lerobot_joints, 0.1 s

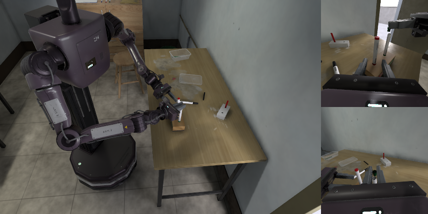R joints 30 21 -51 89 -23 -1 -145, 555 128 897, 43 88 -19, 90 -44 0, 12. L joints -26 53 -23 116 16 -5 -144, 471 214 811, 89 -33 -30, -35 -94 0, 42. Torso joints 691. Base. Camera 748 -595 1614, -29 65 -71, 90 43 3
{"right_j1.pos": 29.8, "right_j2.pos": 21.2, "right_j3.pos": -50.5, "right_j4.pos": 89.2, "right_j5.pos": -23.0, "right_j6.pos": -1.2, "right_j7.pos": -145.5, "right_grip.pos": 11, "left_j1.pos": -26.2, "left_j2.pos": 52.6, "left_j3.pos": -22.7, "left_j4.pos": 116.3, "left_j5.pos": 15.8, "left_j6.pos": -5.4, "left_j7.pos": -143.7, "left_grip.pos": 39, "t1.pos": 690.8, "forward.pos": 0.0, "left.pos": 0.0, "turn_left.pos": 0.0}

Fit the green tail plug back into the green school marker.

{"right_j1.pos": 27.9, "right_j2.pos": 21.1, "right_j3.pos": -49.6, "right_j4.pos": 89.3, "right_j5.pos": -23.0, "right_j6.pos": -0.6, "right_j7.pos": -147.4, "right_grip.pos": 0, "left_j1.pos": -26.2, "left_j2.pos": 52.6, "left_j3.pos": -22.7, "left_j4.pos": 116.3, "left_j5.pos": 15.8, "left_j6.pos": -5.4, "left_j7.pos": -143.7, "left_grip.pos": 39, "t1.pos": 691.0, "forward.pos": -0.1, "left.pos": 0.0, "turn_left.pos": 0.0}
